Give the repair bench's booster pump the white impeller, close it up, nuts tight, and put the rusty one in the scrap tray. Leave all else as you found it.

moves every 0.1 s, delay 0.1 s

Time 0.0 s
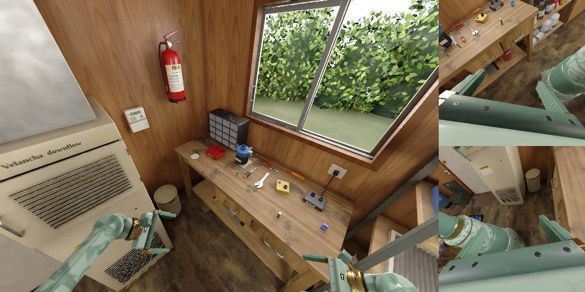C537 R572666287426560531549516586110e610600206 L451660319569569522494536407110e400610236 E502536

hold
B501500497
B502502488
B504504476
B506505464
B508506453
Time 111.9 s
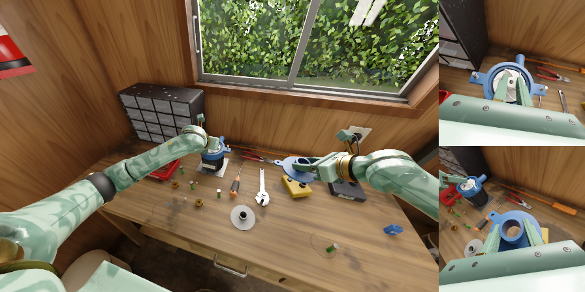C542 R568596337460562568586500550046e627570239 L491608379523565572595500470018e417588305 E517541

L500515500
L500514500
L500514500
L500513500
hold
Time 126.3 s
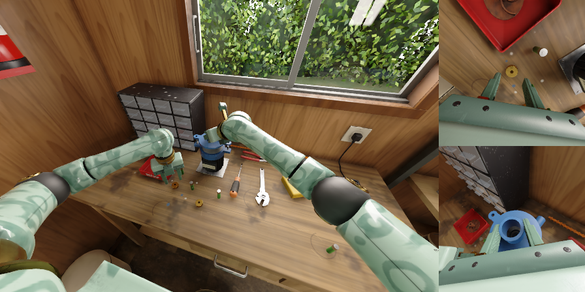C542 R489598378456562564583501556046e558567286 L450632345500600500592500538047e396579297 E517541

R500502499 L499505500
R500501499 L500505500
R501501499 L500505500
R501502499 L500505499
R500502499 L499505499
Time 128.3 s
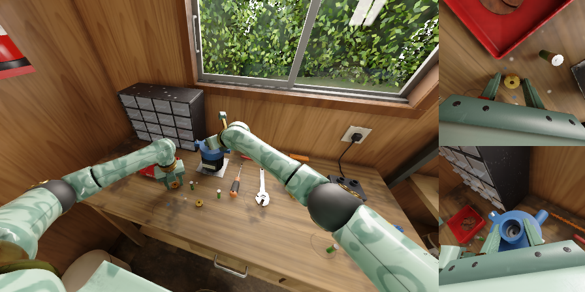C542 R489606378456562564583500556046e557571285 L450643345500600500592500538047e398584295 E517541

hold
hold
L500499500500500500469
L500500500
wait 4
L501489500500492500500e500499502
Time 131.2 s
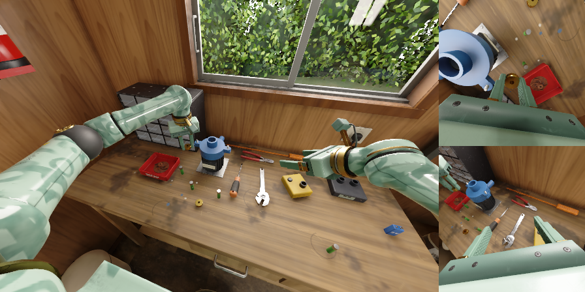C542 R564585329465564569589500545090e630564235 L466604370500600500416500445027e417556320 E517541

R531496480499501500500 L511482517501448500500
R517498490 L511483518500450500500
L511483518500452500500
L510487514500462501500e520476506
L507491510501473501500e515464504
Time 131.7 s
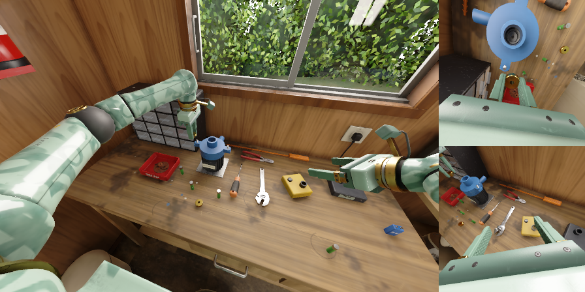C542 R575584322466565569590500544090e634560225 L472596379500600500490500400027e428545324 E517541

L503494507501484500500e508469501
Le503484500
L499500500
L499499500500500500500
hold
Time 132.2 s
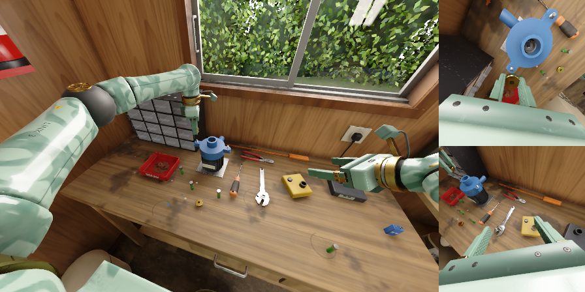C542 R575584322466565568590500544090e634560225 L473594382500600500510500400027e430537324 E517541

hold
L501507499
L501514499
L500517500
L500516500
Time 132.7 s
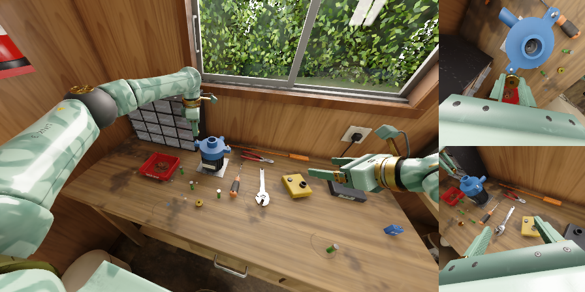C542 R575584322466565568590500544090e633560226 L473598382500600500510500400027e430540324 E517541

L500515499
L500513499
L500511499
L500508500
hold
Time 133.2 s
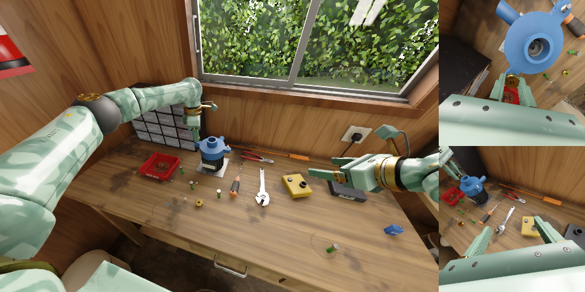C542 R575584323466565568590500544090e634560226 L473605382500600500510500400027e431543324 E517541

hold
hold
L500501499500503500500
L500503499500510500500
L500502499500529500500
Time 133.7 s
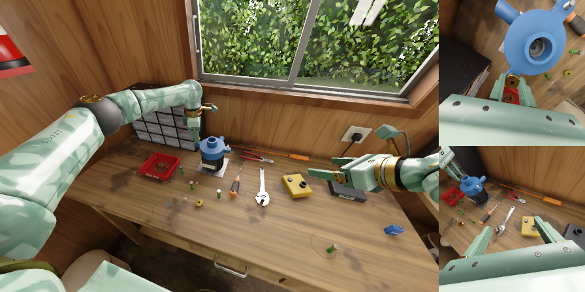C542 R575584322466565568590500544090e634560226 L473606382500600500504500400027e431544324 E517541

L500501499500549500500
L500501499500560500500
L500501499500563499500
L501501499500563499500
L501501499500563500500
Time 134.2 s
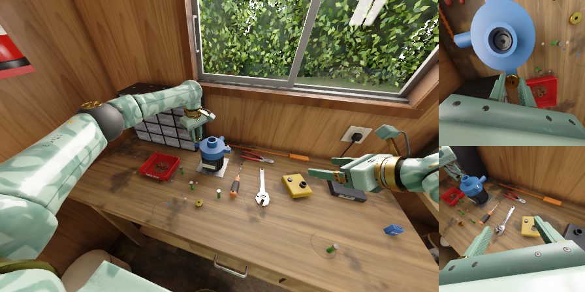C542 R575584323466565568590500544090e634560226 L473606382500600501412500452027e430548324 E517541

L501501499500563500500
L501501499499563499500
L501501499499563499500e502505500
L501501499500563500500
L501501499500563500500
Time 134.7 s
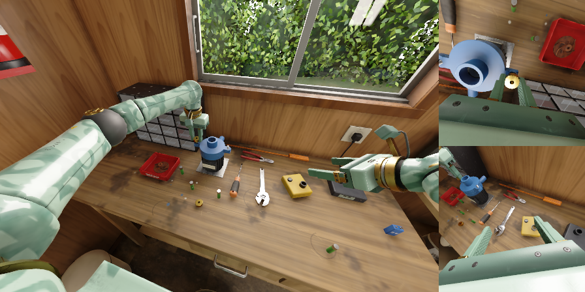C542 R575584323466565569590500544090e634560226 L473607382500600501413499549027e431551324 E517541

L501501499499563499500
L501501498499563499500
L501501498500562500500
L501501498500563500500
L500501498499564500500
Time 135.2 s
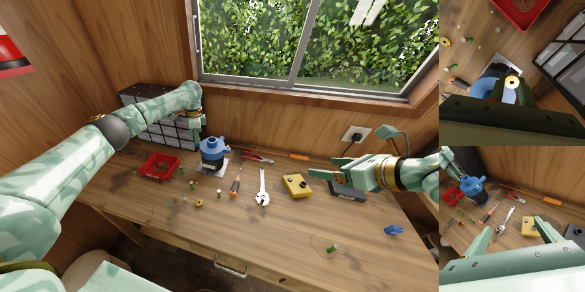C542 R575584322466565568590500544090e634560225 L474607382500600501506499600027e431555323 E517541

L500501498499563500500
L500501498499558500512
L500501498499534500500
L500501499499505500500
L500500500500474500500
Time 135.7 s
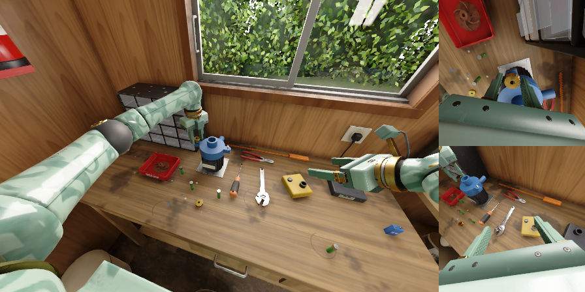C542 R575584323466565568590500544090e633560226 L473607382500600500571500571039e432558323 E517541

L500499500500451500500
L499499499500439500500e496491501
L499499500500438500500
L500499500500437500500
R500500499 L500500499500438500500
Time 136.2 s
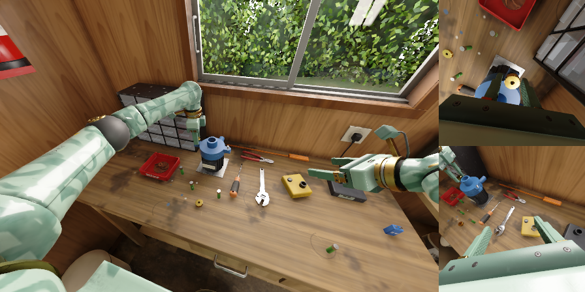C542 R575584323466565568590500544090e633560226 L473607382500600500479500598039e431555324 E517541

L500499500500437500500
L500499499499438500500
L500499499499438500500
L500499500500437500500
L500500500500438501500
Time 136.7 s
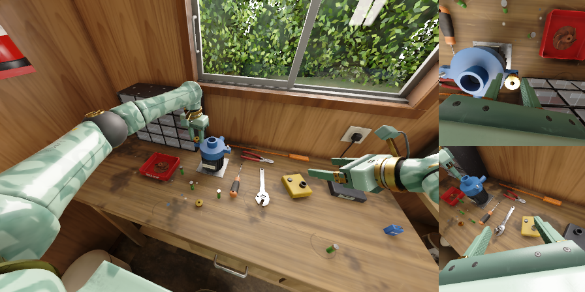C542 R575584322466565568590500544090e633560225 L473607382500600500403500523039e431552324 E517541

L500500500500437500500e500490502
L500499499500438500500
L499499499500437500500
L500499499500437500500
L500499500500438500500
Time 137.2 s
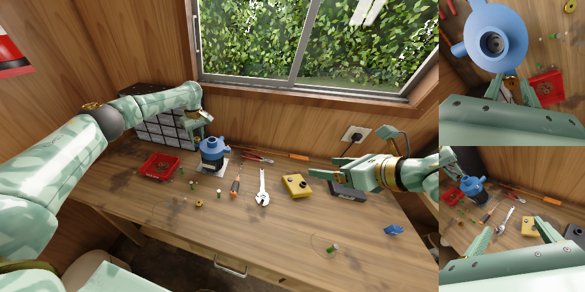C542 R575584322466565568590500544090e634560225 L474607382500600500437500422039e430547324 E517541

L500500500500438500500
L500500500500443500481
L500499499500465500500
L500499499500495500500
L499499499500527500500
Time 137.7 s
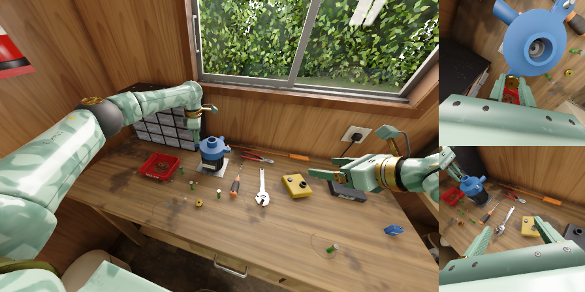C542 R575584322466565568590500544090e633560225 L474607382500600500504500400028e431545324 E517541

L499499499500550500500
L499499499500561500500
L499499499500563500490
L500499499500562500500e500504500
L500499500500562500500
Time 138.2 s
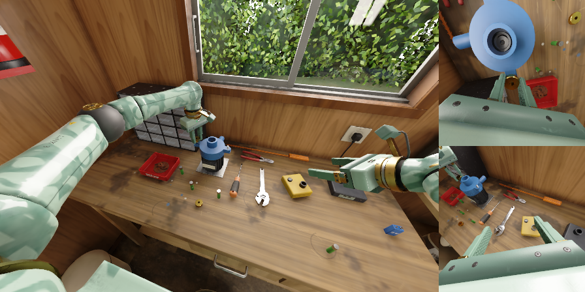C542 R575584322466565568590500544090e634560225 L474607382500600500418500443027e430548324 E517541

L500499500500563499500
L500499500500563499500
L500499500500562499500
L500499500500562499500
L501499500500562499500
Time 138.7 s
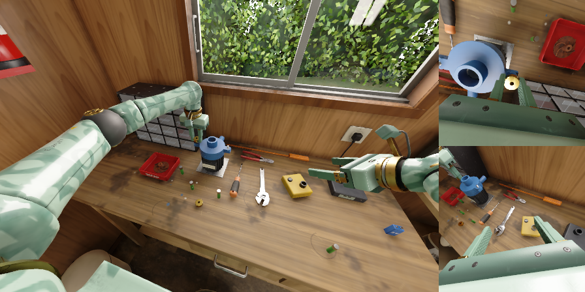C542 R575584322466565568590500544090e634560225 L473607382500600500413499549027e430552324 E517541

L501499500500563499500
L501499499500562499500
L501499499499562499500
L501499499499562500500e503503499
L501499499500563499500
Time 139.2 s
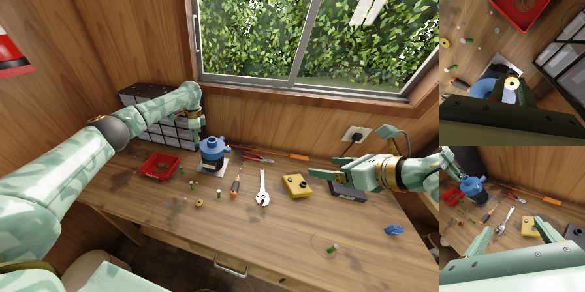C542 R575584322466565568590500544090e634560225 L473607382500600500507500600027e431555323 E517541

L501499499500563499500
L501499498500558500512
L501499498500535500500
L500500499499505500500
L500501500499473500500
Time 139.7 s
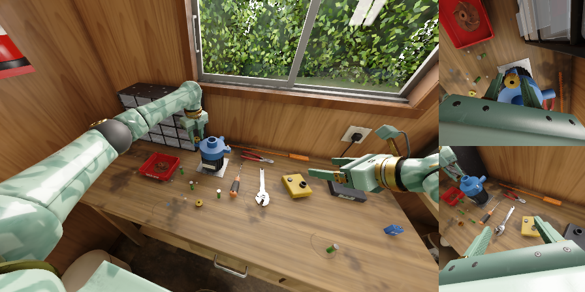C542 R575584322466565568590500544090e633560226 L473607382500600500571500570039e432557323 E517541

L500500500500450500500
L500499499500440500500
L500499499500438500500
L499499499500438500500
L499500500500437501500
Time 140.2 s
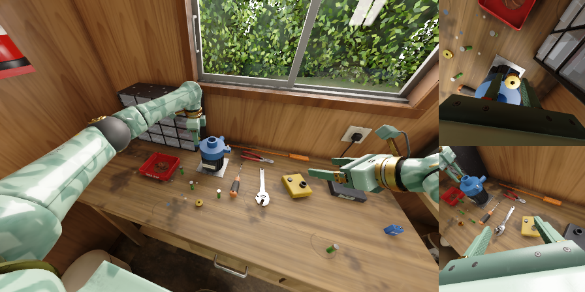C542 R575584322466565568590500544090e634560226 L473607382500600500479500598039e431555323 E517541

L500499500500437500500e499491502
L501499500500437500500
L499499499500438500500
L500499499500438500500
L500500499500438500500
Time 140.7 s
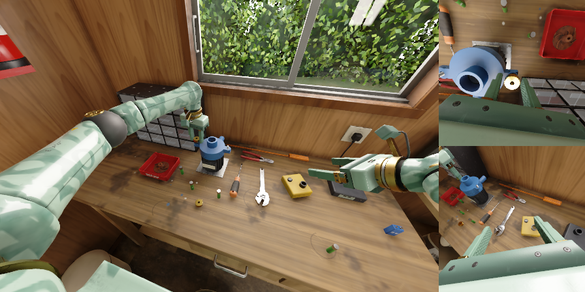C542 R575584322466565568590500544090e634560225 L473607382500600500403500523039e430551324 E517541

L500499500500438500500
L500499500500438500500
L500499500500437500500e501489501
L500499499500437500500
L500499499500437500500
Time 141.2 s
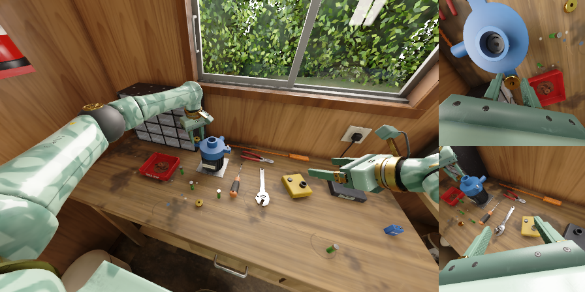C542 R575584322466565568590500544090e634560225 L474607382500600500437500422039e431547324 E517541

L500500499500438500500
L500500500500442500500
L499499500500463500500
L499499500500485500500
hold
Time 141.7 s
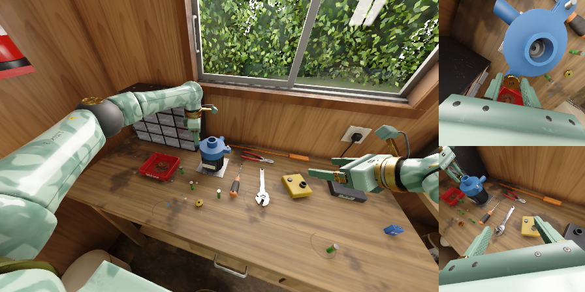C542 R575584322466565568590500544090e633560225 L473607382500600500510500401039e431545324 E517541

hold
L501500499500504500481
L501500499500511500500
L500499499500530500500
L500499499500550500500
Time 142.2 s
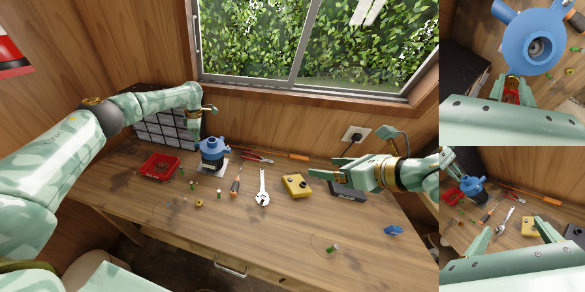C542 R575584322466565568590500544090e634560225 L474607382500600500491500400028e431545324 E517541

L500499499500560499500
L500499499500562499500
L500499499500562500490
L500499499500563500500
L500499499500562499500e499504500
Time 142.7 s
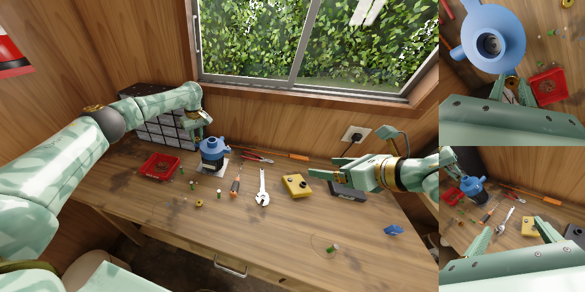C542 R575584322466565568590500544090e634560225 L473607382500600500407500463028e431550324 E517541

L500499499500563499500
L500499499500562500500
L500499499500563500500
L501499499500562500500
L501499499500562499500
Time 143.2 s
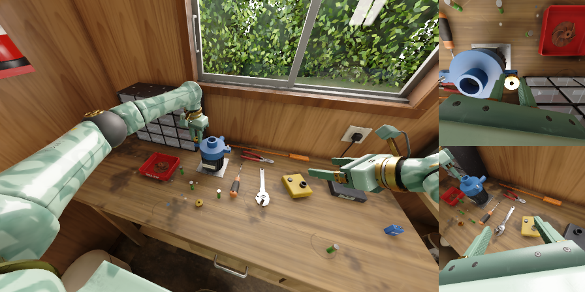C542 R575584322466565568590500544090e634560225 L473607382500600500426500567028e431553324 E517541

L501500499500563499500
L500500499500563500500
L500500499500563500500
L500500499500563500500
L500500499500562500500
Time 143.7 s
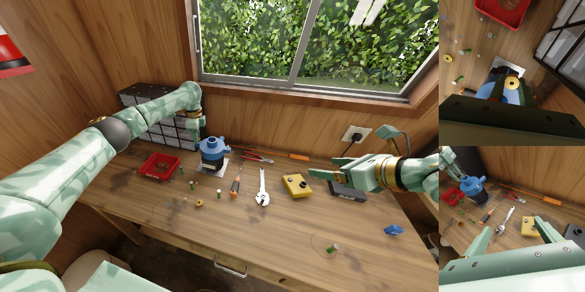C542 R575584322466565568590500544090e634560225 L473607382500600500529500596027e432557323 E517541

L500500498500557500512
L500500498500534500500
L500499499500505500500
L500499500500473500500e499493501
L500500500500450500500
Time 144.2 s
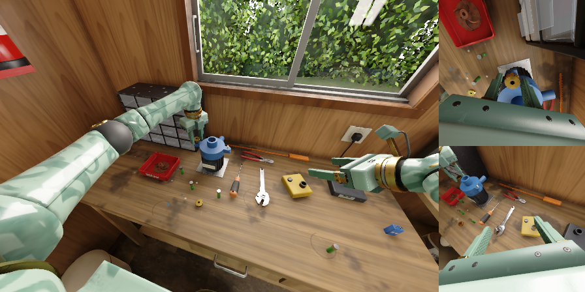C542 R575584322466565568590500544090e634560225 L473607382500600500561500579039e432557323 E517541

L500500500500440500500
L500499500500438500500
L500499500500437500500
L499499499500437500500
L499499499500438500500
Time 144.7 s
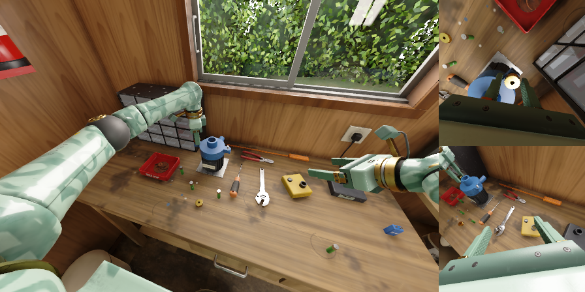C542 R575584322466565568590500544090e633560225 L473608382500600500457500590039e431554323 E517541

L500499499500438500500
L500500500500438500500
L500499500500438500500
L500499500500438500500e499489501
L500500499500437500500
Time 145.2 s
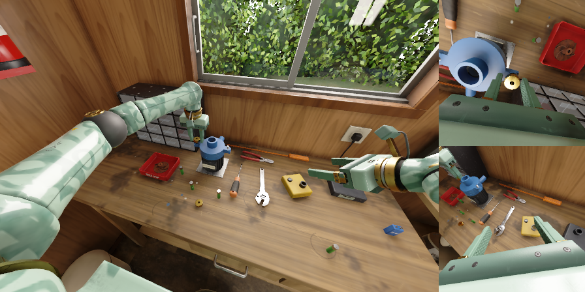C542 R575584322466565568590500544090e634560225 L474608382500600501400500501039e431551324 E517541

L500499499500437500500
L500499499500438500500
L500499500500438500500
L500499500500438500500
L500499500500438500500
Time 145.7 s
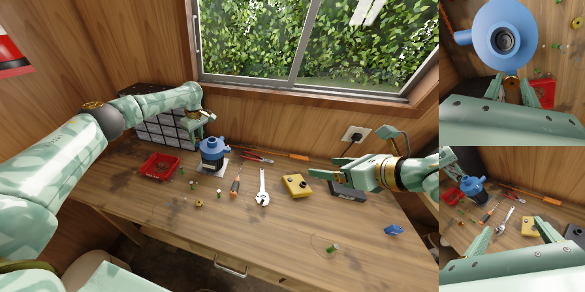C542 R575584322466565568590500544090e634560225 L474607382500600500456500410039e431546324 E517541

L500500499500443500481
L500499499500466500500
L500500499500495500500
L499500499500527500500
L499500499500549500500
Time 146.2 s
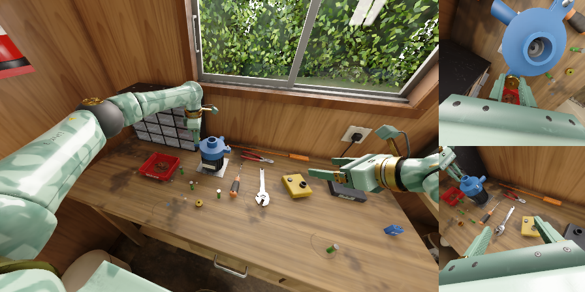C542 R575584322466565568590500544090e633560225 L474607382500600500491500400029e431546324 E517541

L499500499500560500500
L499500499500563499500
L499500500500563499500e498505499
L500500500500563500500
L500500500500563500500
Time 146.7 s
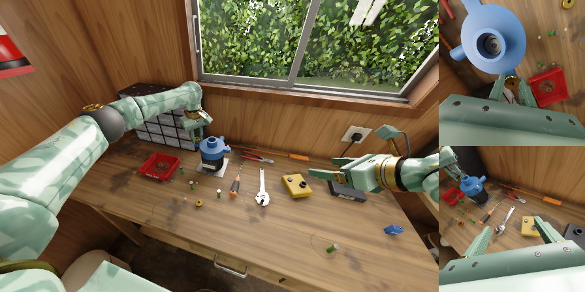C542 R575584322466565568590500544090e633560226 L473607382500600500407500463028e431549324 E517541

L500500500500562499500
L500500500500563499500
L500500500500562499500
L501500500500562500490
L501500500500562500500
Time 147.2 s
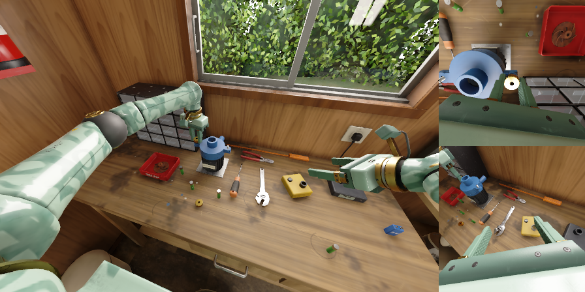C542 R575584322466565568590500544090e634560226 L473607382500600500426500568028e431553324 E517541

L501500500500562499500
L501500499500563499500
L501500499500563499500
L501500499500562500500e502503500
L501500499500563500500
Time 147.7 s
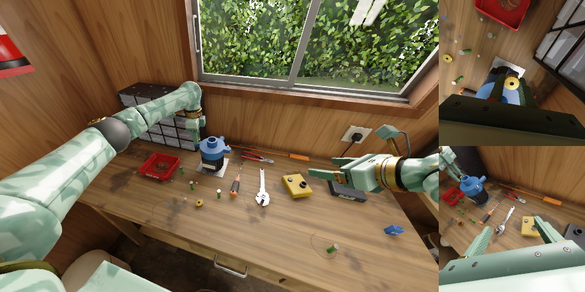C542 R575584322466565568590500544090e634560225 L473607382500600500529500596028e432556323 E517541

L501500498500557499511
L501500498500535499500
L501500498500505500500
L500499499500473500500
L500499500500450500500
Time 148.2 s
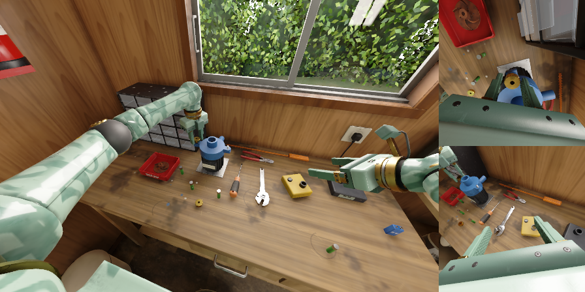C542 R575584322466565568590500544090e634560226 L473608382500600500561500579039e432557323 E517541

L500500500499440500500
L500500500499438500500
L500499499500438500500
L499499499500437501500
L499499500500437501500
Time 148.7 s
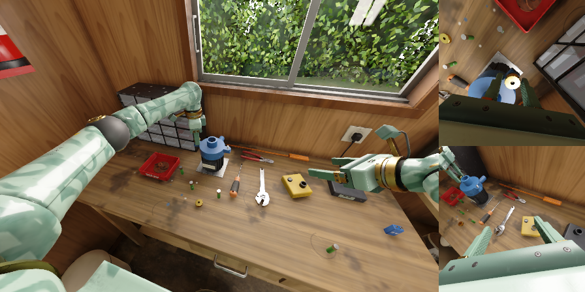C542 R575584322466565568590500544090e634560225 L473608382500600500458500591039e431555323 E517541

L501499500500437500500
L501499499500437500500e499490501
L500499499500437500500
L499499500500438500500
L499500500500438500500
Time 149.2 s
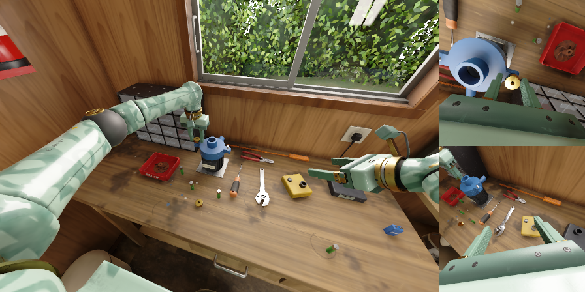C542 R575584322466565568590500544090e634560226 L473608382500600500400500501039e431551324 E517541

L500499500500437500500
L500499499500437500500
L500499499500438500500
L500500499500439500500
L500500500500437500500
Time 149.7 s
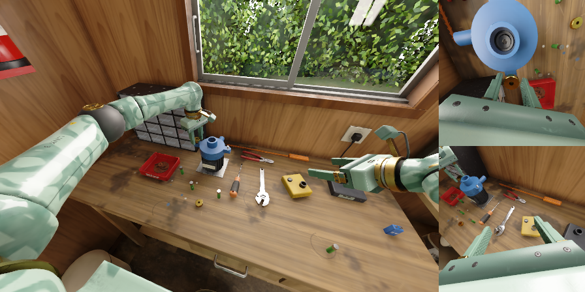C542 R575584322466565568590500544090e634560226 L474608382500600500455500411039e431547324 E517541

L500499500500441500500e501490501
L500499500500462500500
L500499499500486500500
L500500499500498500500
hold
